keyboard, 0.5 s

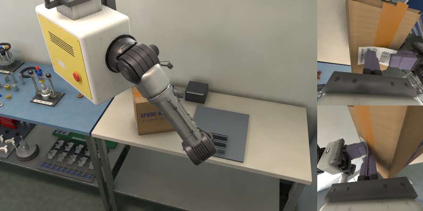R -45 925 1160, -38 48 79, 7 87 -49, 0. L -56 935 1224, 5 94 -34, 14 -35 -93, 0. Base. Camera 2039, -2 66 75, 100 3 0

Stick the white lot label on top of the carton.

R> d1 s5 z12
